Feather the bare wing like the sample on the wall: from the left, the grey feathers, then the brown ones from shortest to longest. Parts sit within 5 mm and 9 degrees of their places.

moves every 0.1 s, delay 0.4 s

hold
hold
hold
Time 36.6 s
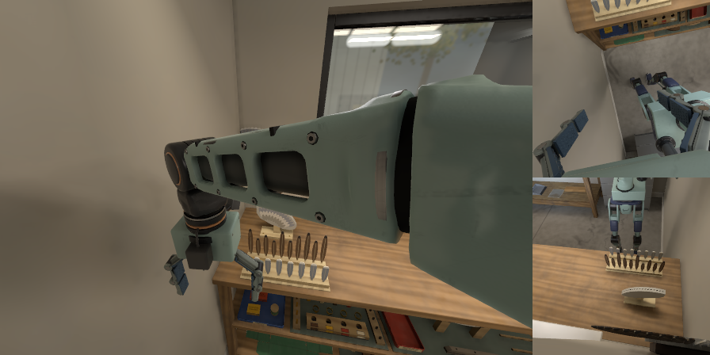C524 R472594309500600499600500491138e533512247 E505524

Re503500503
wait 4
B502502497
B507506491
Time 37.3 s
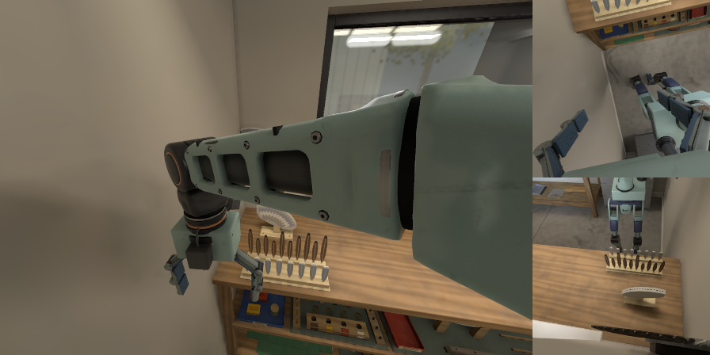C524 R472594309500600499600500491138e534512248 E505524

B513512484
B519517478
B524522471
B528525465
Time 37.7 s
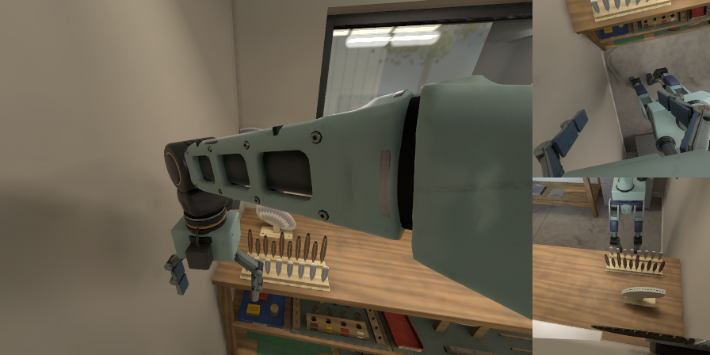C524 R471594309500600499600500491138e534512248 E505524

B532528461
B536532457
B538533454
B539534452
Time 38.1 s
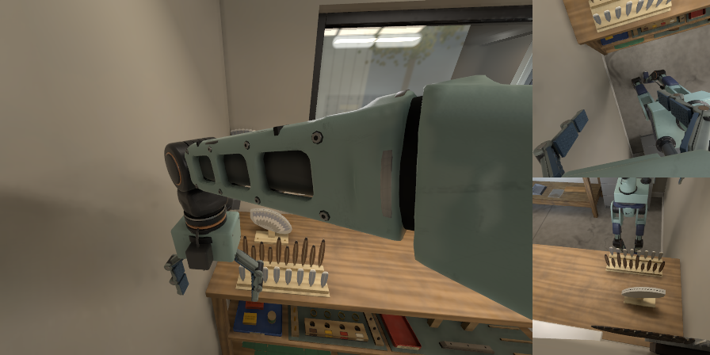C524 R472594309500600499600500491138e534512248 E505524

B539534452
B540534452
B539533453
B535531457
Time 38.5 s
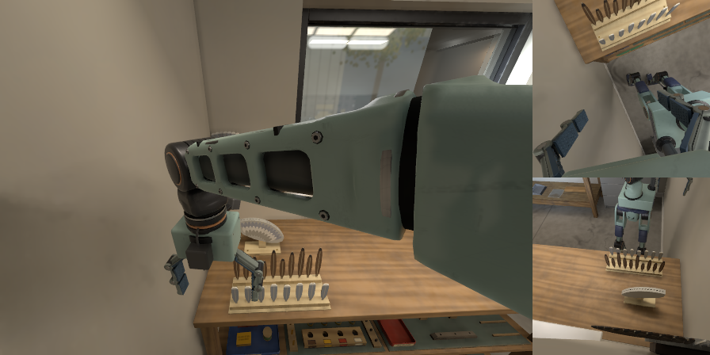C524 R472594309500600499600500490138e535512246 E505524

B531528461
B528525466
B524521471
B519517477
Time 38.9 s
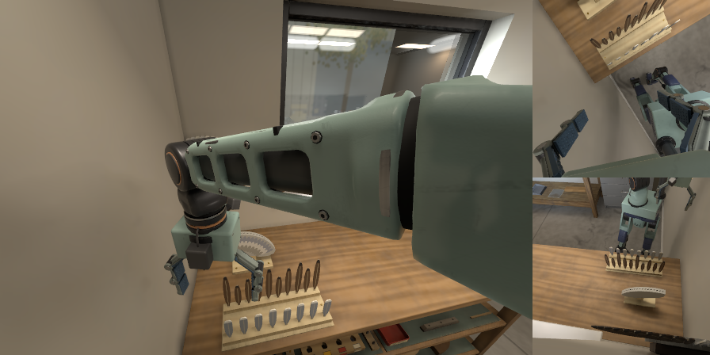C524 R472594308500600499600500490138e535512246 E505524

B512511484
B506506491
hold
hold
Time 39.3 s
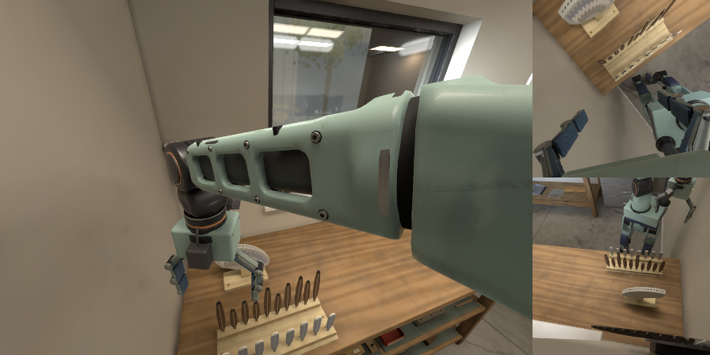C524 R472594308500600499600500490138e535512247 E505524

hold
hold
hold
E506507
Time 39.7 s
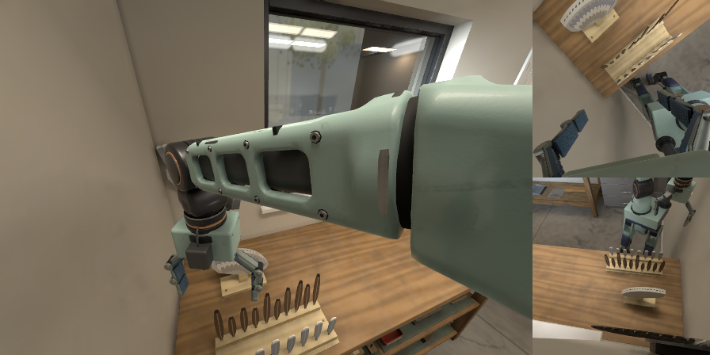C524 R472594309500600499600500490138e533512248 E505524

E526528
E551556
E568575
E567574
E547552
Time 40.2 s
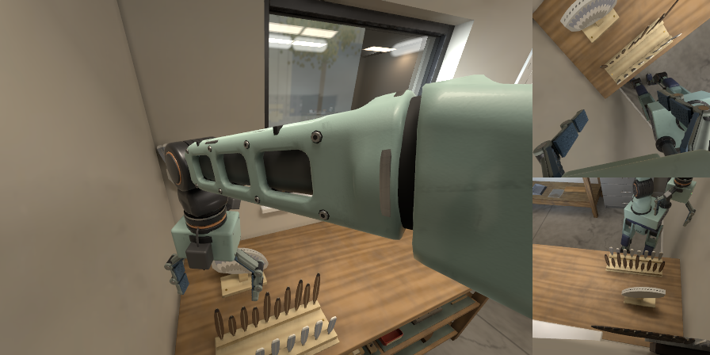C524 R472594309500600499600500490138e534512248 E505524

hold
hold
hold
hold
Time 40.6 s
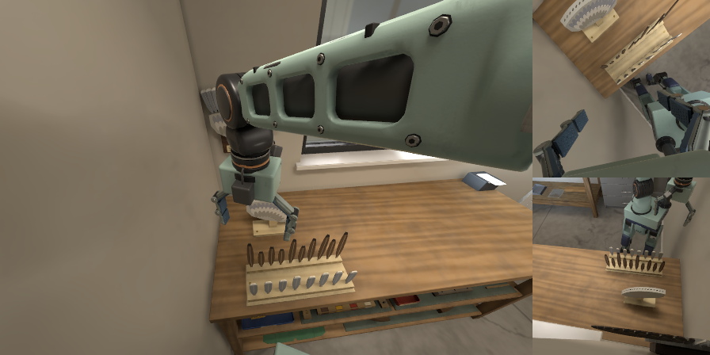C540 R492588313500600499594500466138e538505239 E519539

hold
hold
hold
hold
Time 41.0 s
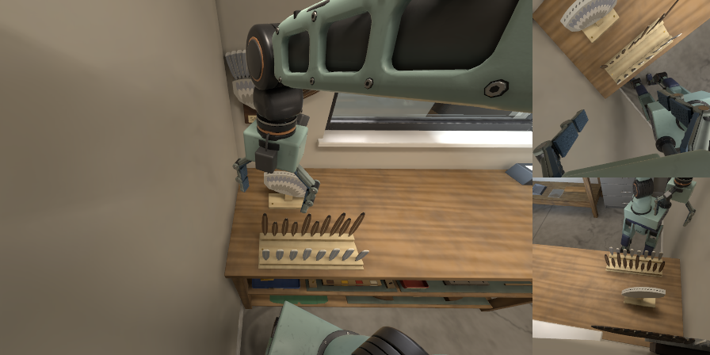C545 R500585313500600499591500458138e538503236 E524545

hold
Re496500498
R500500500500499500460
R500503500500497500460
R500506500501493500460
R500509501501488501460
R500511500501484501460
R500513501502483501460
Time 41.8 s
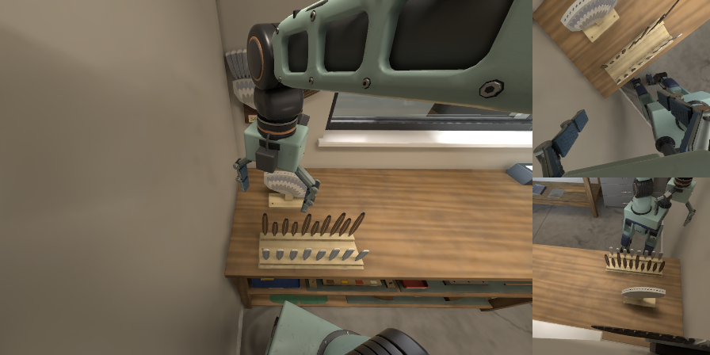C545 R500586313500600499591500459135e537503235 E524545

R499513500502482501460
R499513500502482501460
R500513501502481501469
R500513501502482501500
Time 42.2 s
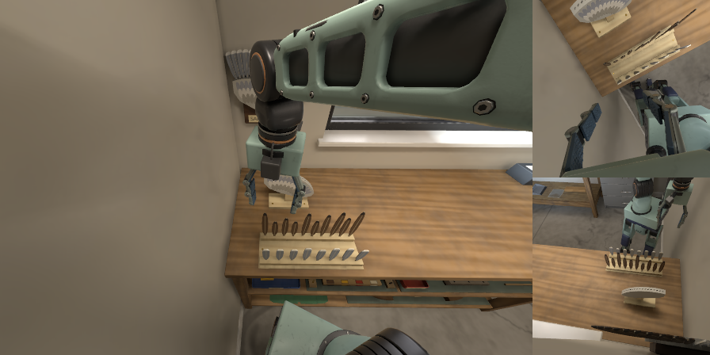C545 R500590314499600501597501478083e538503235 E524545

R499513500502482501500
R499513500502482501500
R499513501502482501500
R500514501501482501500
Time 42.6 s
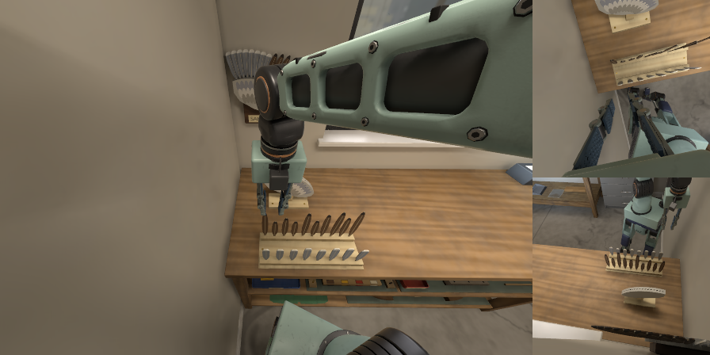C545 R500595314497600503600503502033e538503235 E524545

R500514501501482501500
R500513500502482501500
R499513500502482501500
R499513500502482501500
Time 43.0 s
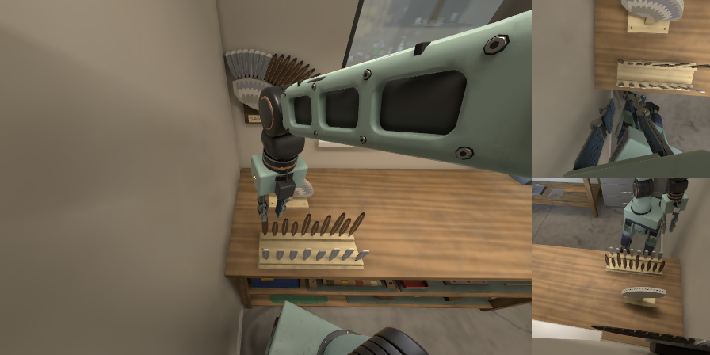C545 R499602314494600504594504533031e538503235 E524545

R500513501502482501500
R500513501502482501500
R500513500502482501500
R499513500502482501500
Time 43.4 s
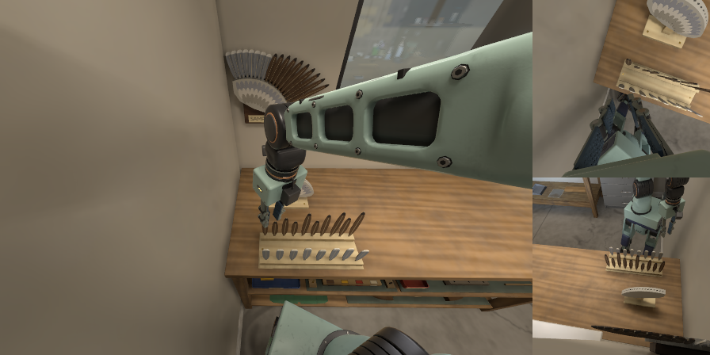C545 R499608314491600504582505557030e538503237 E524545

R500513501501482501500
R500513501501482501500
R499514501502482501500
R500514500502483501500
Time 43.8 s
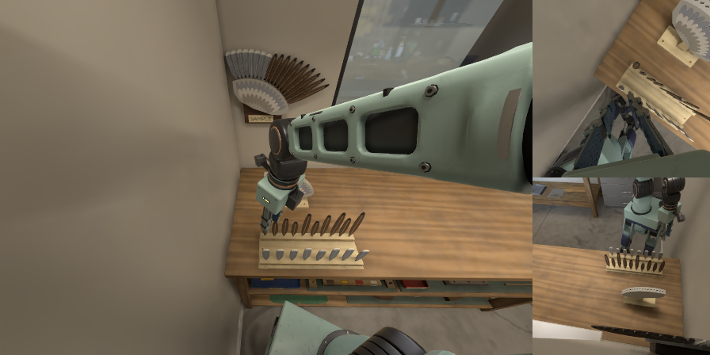C545 R499613314488599504563504578030e537503239 E524545

R500516500502483501500
R500517501502483501500
R500518500502483501500
R500523500501484501500
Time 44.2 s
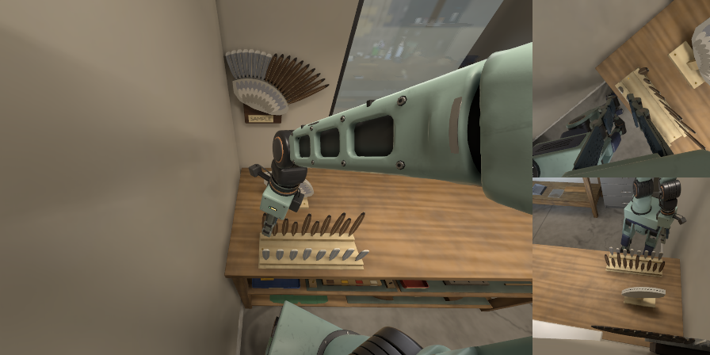C545 R499619315486599503542503591030e536503243 E524545

R499527500501486501500
R499526501501491500500
R500520500501496500500
R501511499
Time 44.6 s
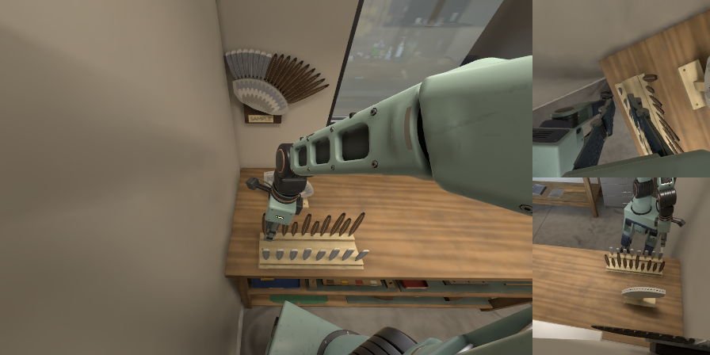C545 R499627315483599501514501599030e534504248 E524545

hold
R500500500
hold
R500502500
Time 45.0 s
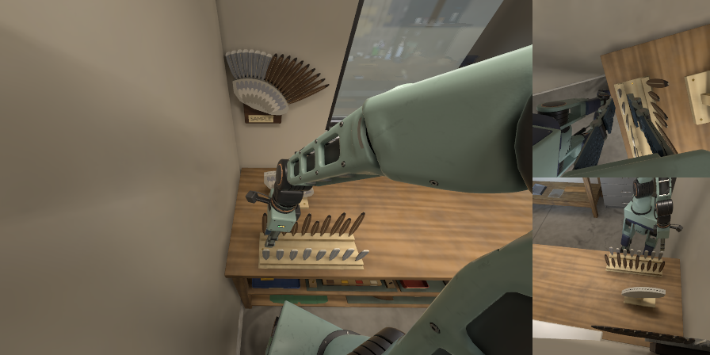C545 R499638315483598500502501600030e530505257 E524545

R500508499
R500516498
R501526497
R501532497499501500500
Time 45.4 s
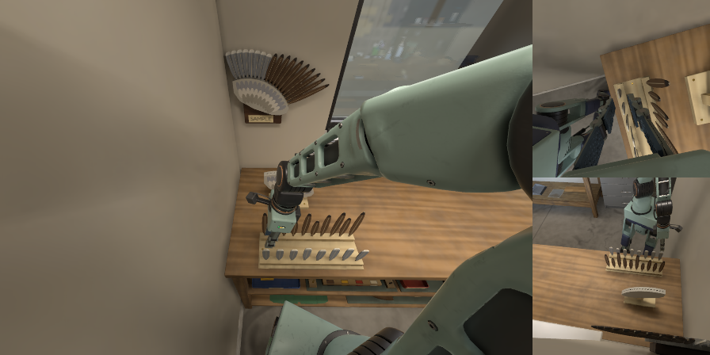C545 R498638315482598500502500600030e530505257 E524545

R500531498
R500526499
R501521499
R500516500
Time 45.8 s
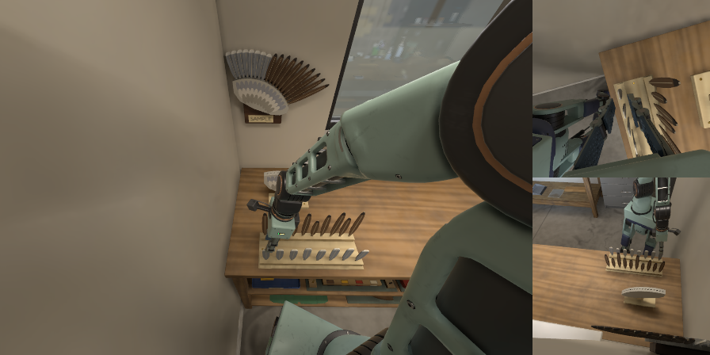C545 R499646314483598500502501600030e528507262 E524545

R500509500
hold
hold
R500499501500500500470
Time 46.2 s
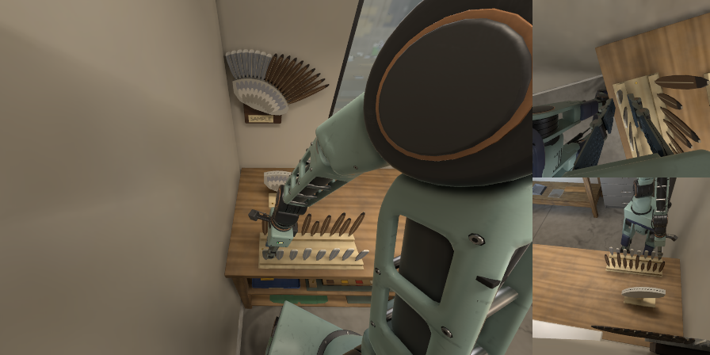C545 R499657313483598499503501600030e525511274 E524545

hold
R500500500
hold
hold
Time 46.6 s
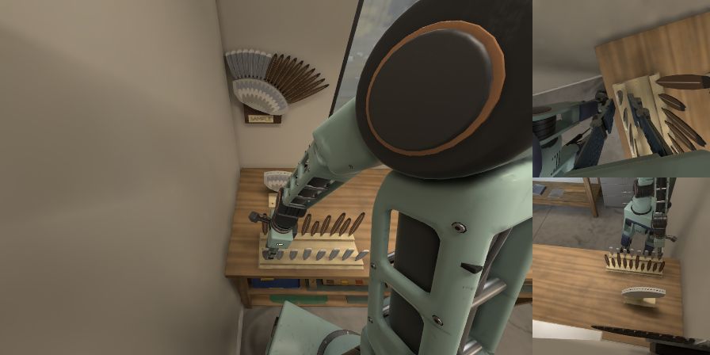C545 R499659313483598499503501600030e525512276 E524545

hold
R500498500
R500489500
R500478500
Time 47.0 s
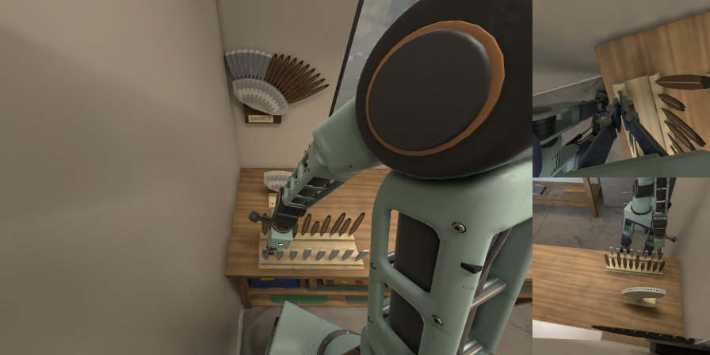C545 R499659313483598499503501600002e525512276 E524545

R500465501
R500456504
R500450505
R500448506
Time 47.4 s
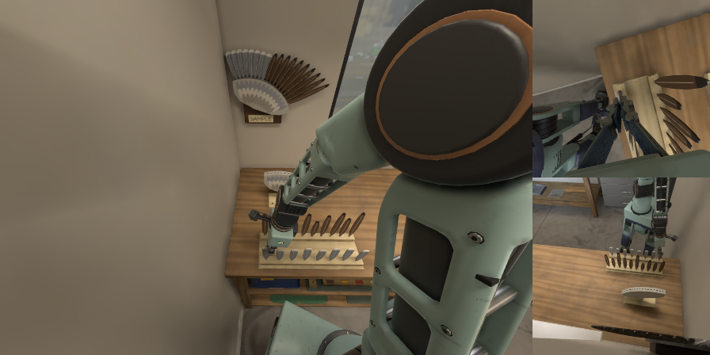C545 R499655313483598499503501600002e525511274 E524545

R500447507
R500447508
R500446512499499499500
R500449517499498499500
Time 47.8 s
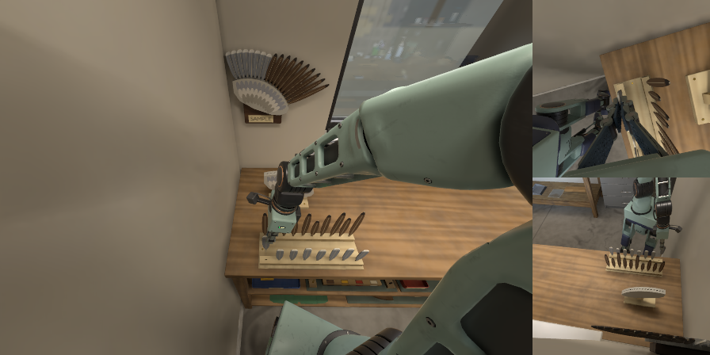C545 R499635315482598500503501600002e530505258 E524545

R499455527499496498500
R499464536499494496500
R498480546498492495500
R497493553498490495500
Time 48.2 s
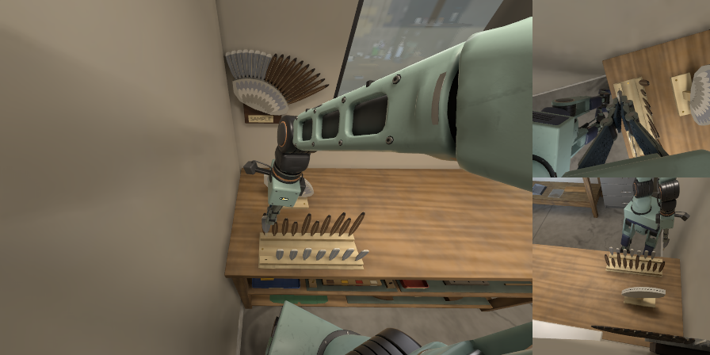C545 R499612320483599500502501600002e535503246 E524545

R497502555499490494500e477516552
R498504556500490494500e476521552
R497504555500489494500
R498504555500489495500
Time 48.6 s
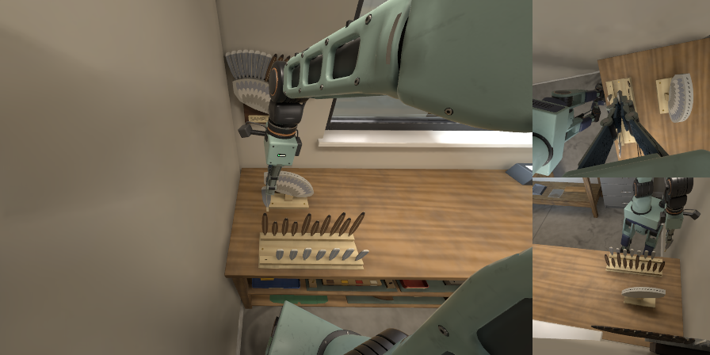C545 R499599336489599495492504600002e531505256 E524545

R497505556499490495500
R497506555499491495500
R494508550500492495500
R492510544501494496500
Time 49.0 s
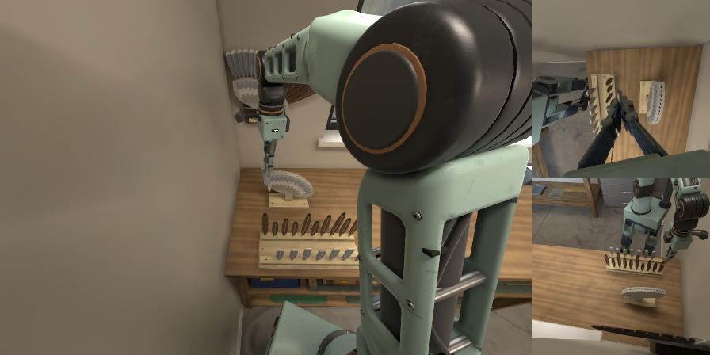C545 R498600360499600492477507597002e522514279 E524545

R492513532501496498500
R493514521
R496509509
hold
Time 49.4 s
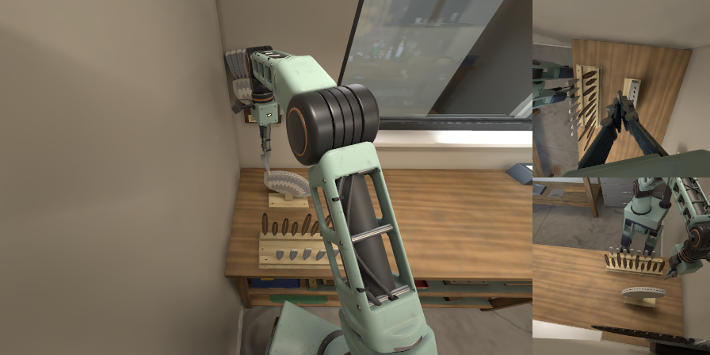C545 R496602382507599491465511593002e516532302 E524545

hold
hold
R499502501
R498504502501500501500
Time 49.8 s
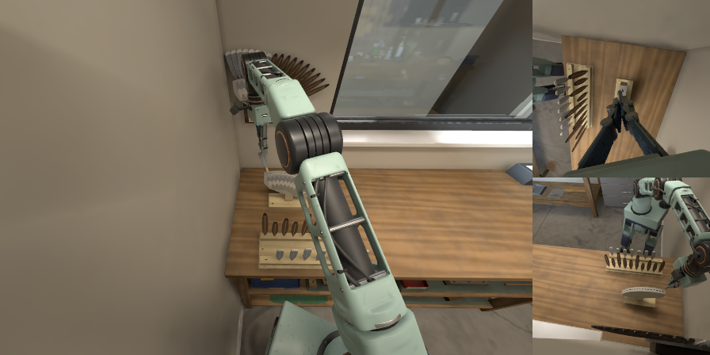C545 R494606390509599491463511592002e513546312 E524545

R499506501
R501505500
R501504500
R501504500
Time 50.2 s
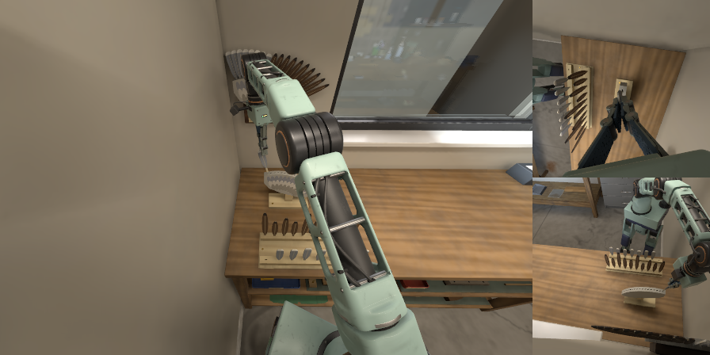C545 R494607390508599492463511592002e513546312 E524545

R502505500
R502506500
hold
hold
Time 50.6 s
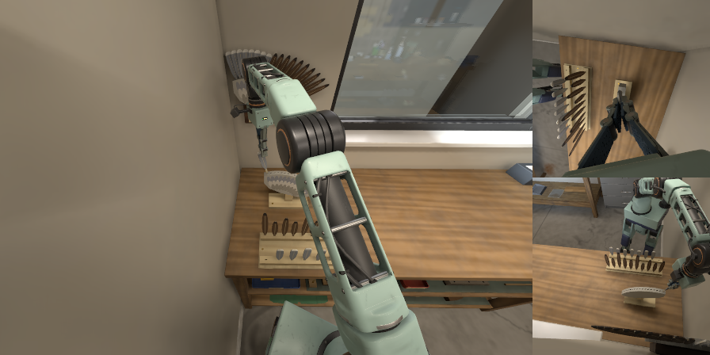C545 R494609390507599492463510592002e513545311 E524545

hold
R502509500
R504517500
R503515501
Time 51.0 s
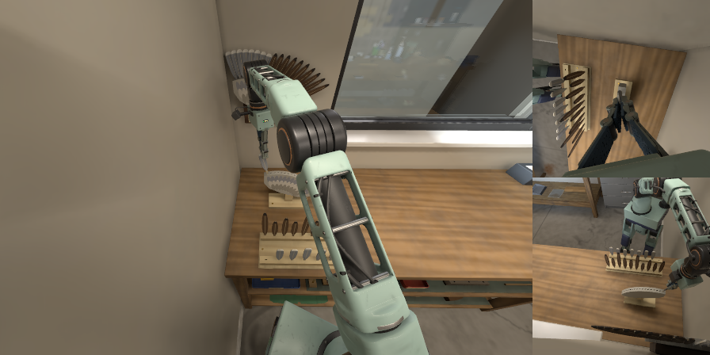C545 R494611390508599492463510592002e514544311 E524545

R502507501500500500524
R501503500
hold
hold
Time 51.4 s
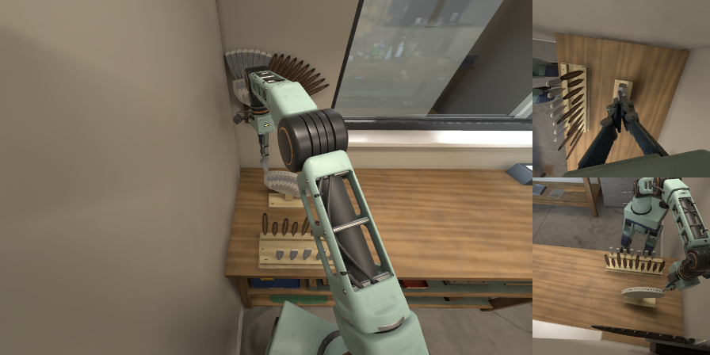C545 R495615390508599492463510592002e514544311 E524545

hold
hold
hold
hold
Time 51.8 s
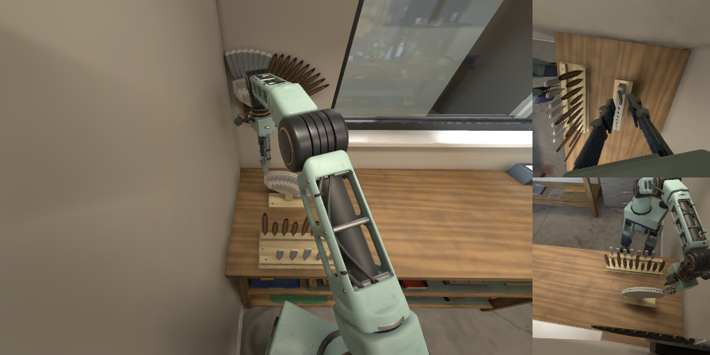C545 R496616390508599492463510592030e514544311 E524545

R499490501
R498481500
R498475490
R498475477
R500484463500502501500
R503499453500503502500e506453456
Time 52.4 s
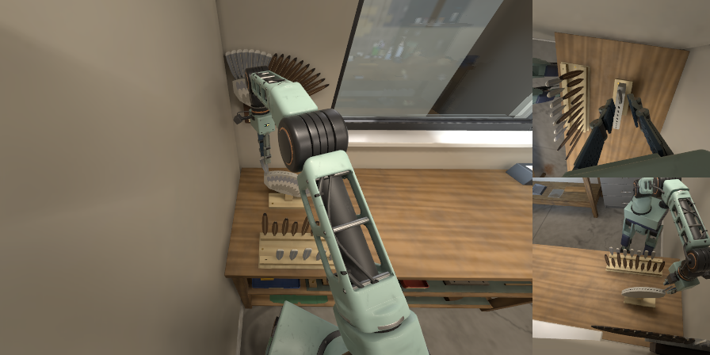C545 R495613391508599492463510592030e514544311 E524545

R508509449500505503500
R511513450500508504500
R513516450500509505500
R514517450500509505500
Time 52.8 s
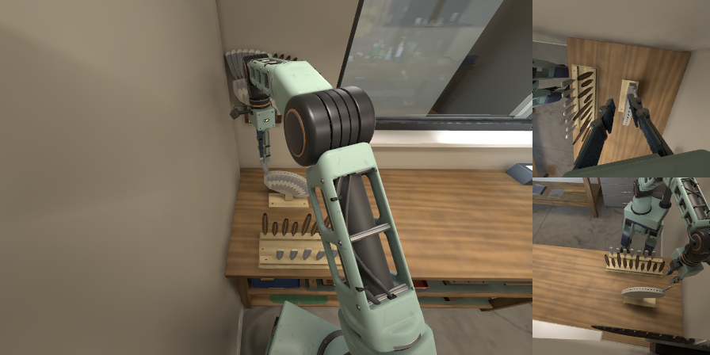C545 R495606379507600493465509593030e515533303 E524545

R514516450500509505500
R514517451500509505500
R514517451500509505500
R514517450500509505500
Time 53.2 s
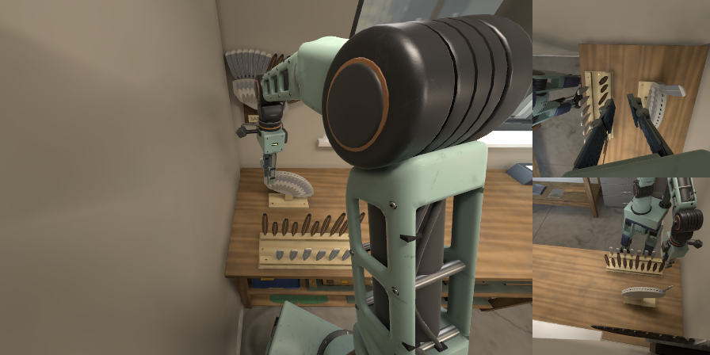C545 R500612357499600494475505597030e521516282 E524545

R514520452500509505500
R513524455500509504500
R510531463500507503500
R508538470500505503500
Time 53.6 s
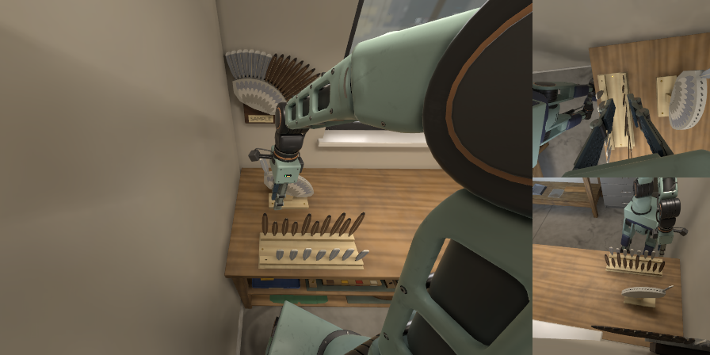C545 R505620335490599497489502599030e528507265 E524545

R505544481499503502500
R503546492
R501544497
R501538499500501500500
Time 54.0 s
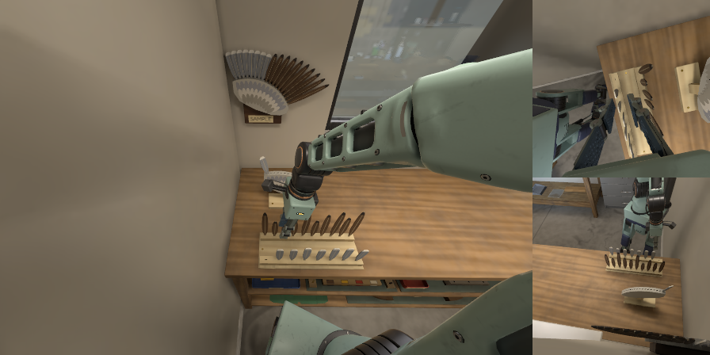C545 R510629319485599499500501600030e533504253 E524545

R500528500e492510528
R500522500e494509521
R500512500
hold
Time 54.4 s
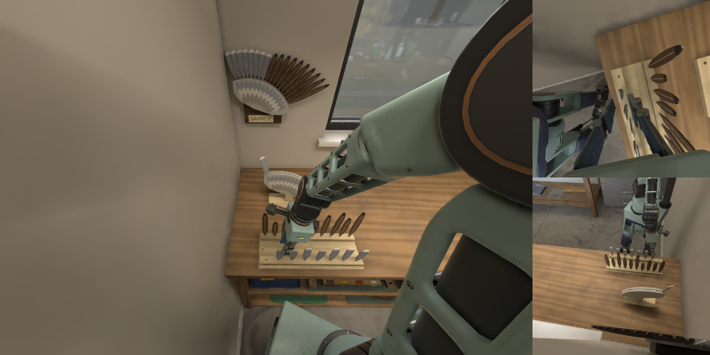C545 R511651313483598499503502600030e531507265 E524545

hold
hold
R500499501500500500488
R499499502500499500470
